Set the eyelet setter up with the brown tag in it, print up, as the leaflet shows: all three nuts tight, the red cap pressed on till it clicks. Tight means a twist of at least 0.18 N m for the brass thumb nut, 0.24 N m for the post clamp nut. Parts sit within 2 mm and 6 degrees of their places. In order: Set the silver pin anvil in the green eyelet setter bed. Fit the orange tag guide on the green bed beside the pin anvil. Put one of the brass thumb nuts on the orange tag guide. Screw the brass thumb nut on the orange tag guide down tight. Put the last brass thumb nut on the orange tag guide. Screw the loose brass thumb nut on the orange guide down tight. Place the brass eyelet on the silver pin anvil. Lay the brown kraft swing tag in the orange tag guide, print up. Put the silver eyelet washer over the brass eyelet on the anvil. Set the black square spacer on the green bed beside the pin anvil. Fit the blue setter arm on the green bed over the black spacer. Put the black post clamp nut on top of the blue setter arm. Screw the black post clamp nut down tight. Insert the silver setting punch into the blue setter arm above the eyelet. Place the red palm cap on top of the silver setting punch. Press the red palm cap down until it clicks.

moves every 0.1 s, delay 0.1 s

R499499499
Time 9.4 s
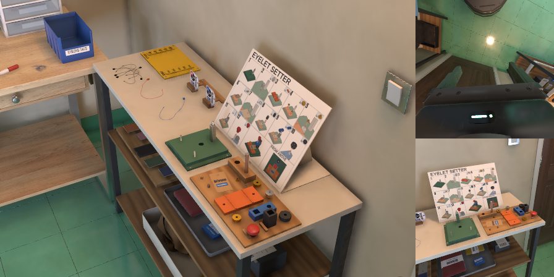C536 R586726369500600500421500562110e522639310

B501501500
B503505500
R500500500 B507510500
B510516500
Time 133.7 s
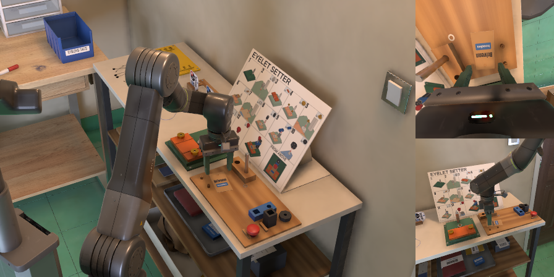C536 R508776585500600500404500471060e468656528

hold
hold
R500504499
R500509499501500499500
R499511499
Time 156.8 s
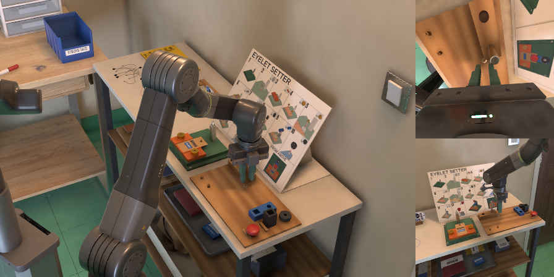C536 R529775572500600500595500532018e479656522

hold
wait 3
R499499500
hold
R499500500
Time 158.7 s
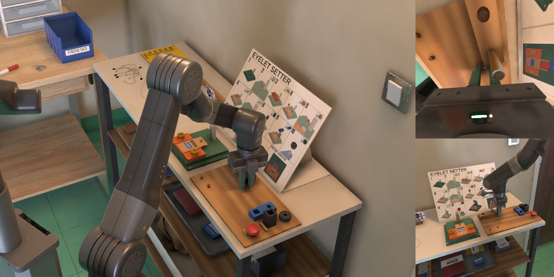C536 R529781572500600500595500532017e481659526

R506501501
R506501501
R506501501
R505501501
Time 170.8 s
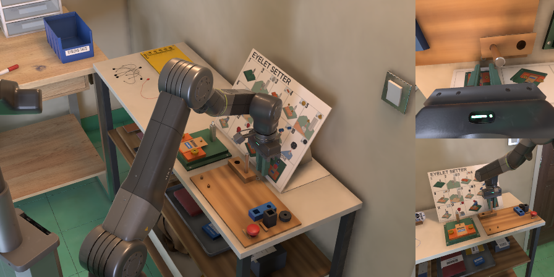C536 R542776584500600500452501588020e486665531

R495502495501517500500
R496503496501518500500
R497505496500518500500
R498506497500518500500
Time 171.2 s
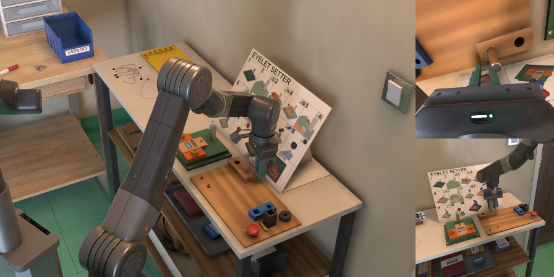C536 R540777582500600500474500597017e486664530

R498508498500514500500
R499509499500508500500
R499506501500504500500
R499501502
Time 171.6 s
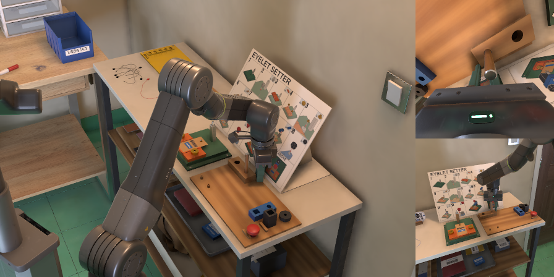C536 R540781582500600500494500600017e486665531

R499501504
R499501505
R499501505
R499501505
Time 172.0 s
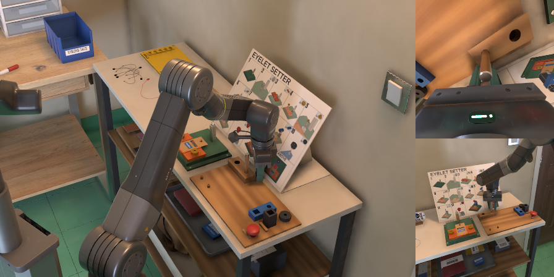C536 R540781583500600499496500600016e487666532

hold
hold
hold
R500500500
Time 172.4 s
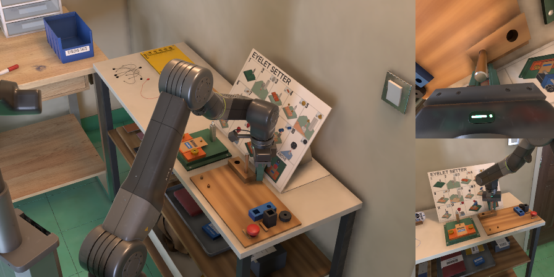C536 R540781583500600499496501600016e487667533

R500500497
R500498497
R499495498
R499489499
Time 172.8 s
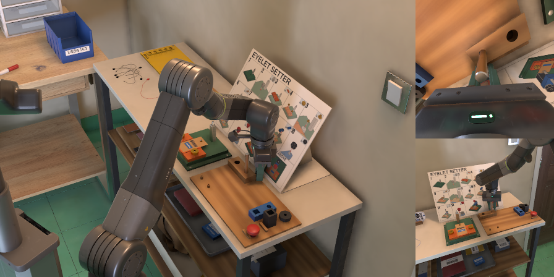C536 R540781583500600500496500600016e486666532

R500485499
R500488498
R500494498
R499497499
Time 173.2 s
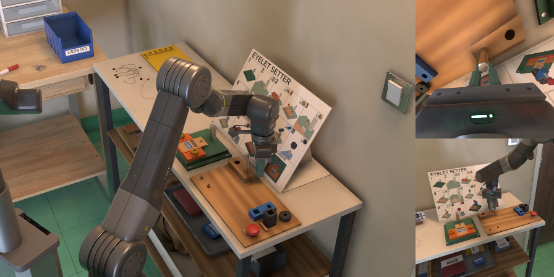C536 R540776583500600500496500600017e485664530

hold
hold
hold
R500502500500495500500
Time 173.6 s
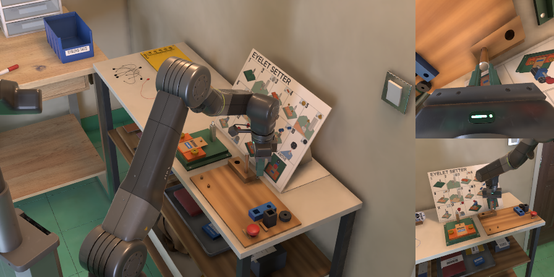C536 R540776583500600500496500600017e485664530

R499504501500489500500
R499506502500485500500
R499507501500484500500
R499510500500487500500
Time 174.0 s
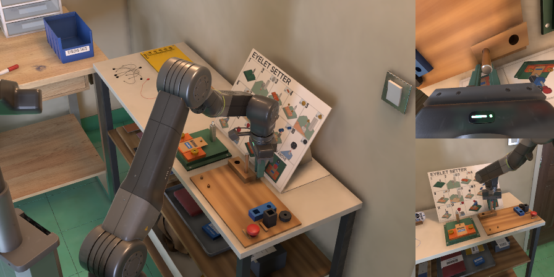C536 R540778584500600500478500598017e485665531

R499510499500492500500
R500506498500496500500
R501501497
R501501495
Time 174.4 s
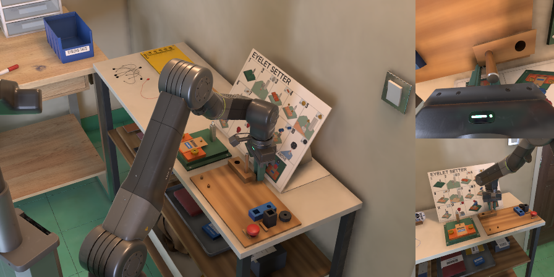C536 R540781584500600500468500595017e486666532

R502501493
R502501493
R501501494
R501501494
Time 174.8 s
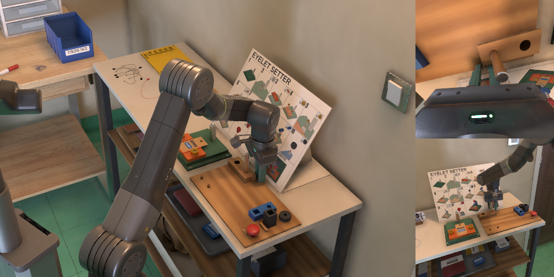C536 R540781582500600500468500595016e487666532

R501501493
R502501492
R501501494
R501501494
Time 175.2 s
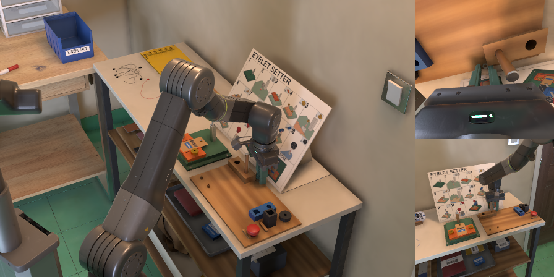C536 R541781579500600500468500595017e487665530

R501501494
R501501495
R500501496
R500499497
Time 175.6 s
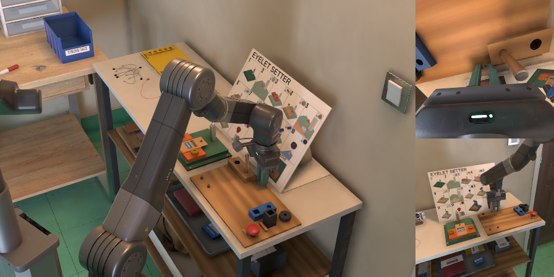C536 R542781578500600500468500595017e488665530

R500496499500501500500
R499493500500506500500
R498492499500510500500
R498492499500513500500
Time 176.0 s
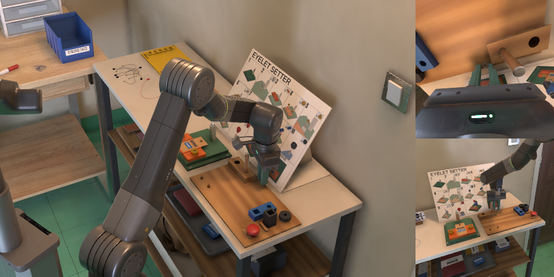C536 R542779577500600500473500596017e487664529

R498493499500516500500
R498494500500517500500
R498495500500516500500
R498495499500513500500
